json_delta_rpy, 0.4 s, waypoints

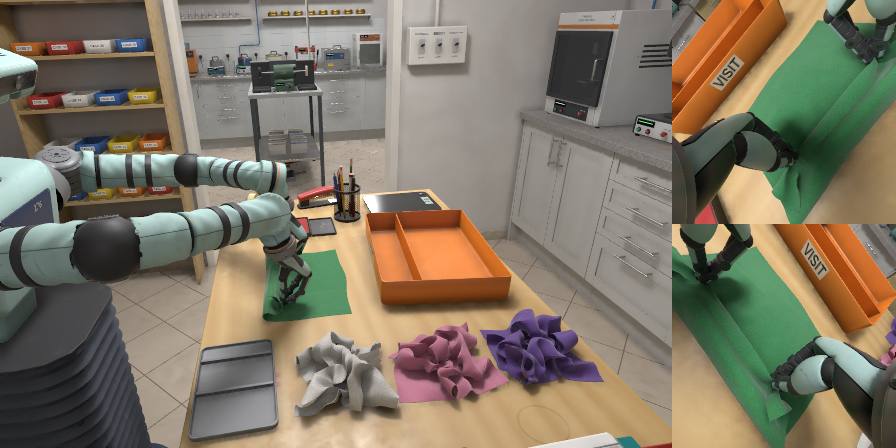R 609 -78 930, -37 0 -93, 91 17 -37, 0, tips 12 36 105, 19 42 106, 2 41 107. L 615 88 929, -37 0 -93, -91 17 37, 0, tips 11 -38 104, 18 -37 104, 3 -39 105. Base. Camera 625 -868 1448, 11 90 -41, 99 -13 -3

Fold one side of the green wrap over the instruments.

{"right": {"position": {"x": -1.3, "y": -0.1, "z": -2.6}, "thumb": {"thumb_x": 3.4, "thumb_y": 25.5, "thumb_z": -12.4}, "index": {"index_x": -3.0, "index_y": -17.4, "index_z": -8.9}, "middle": {"middle_x": 2.8, "middle_y": -11.2, "middle_z": -5.7}}, "left": {"position": {"x": -1.0, "y": 0.4, "z": -3.2}, "thumb": {"thumb_x": 4.9, "thumb_y": -24.0, "thumb_z": -12.1}, "index": {"index_x": -2.7, "index_y": 14.1, "index_z": -8.0}, "middle": {"middle_x": 1.6, "middle_y": 8.9, "middle_z": -5.2}}, "base": {"forward": 0.0, "left": 0.1, "turn_left": 0.0}}
